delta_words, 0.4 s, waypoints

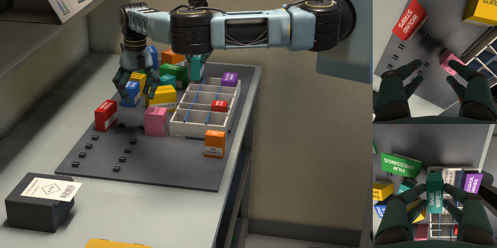R 38 669 1819, 0 100 1, 98 0 -19, 27, tips 19 -21 131, 19 22 131, -19 21 131, -19 -21 131. L -133 676 1537, 0 100 0, 90 0 44, 49, tips 19 32 131, 19 -32 131, -19 -32 131, -19 32 131. Base. Camera 810, 0 45 89, 100 0 0

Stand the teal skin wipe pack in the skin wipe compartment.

R right 1 down 17 near 1 tipaway 0 close 15t500503499i500495498m500493498r500507498 L right 0 tipaway 0t500500500i500500500m500500500r500500500 B500500500
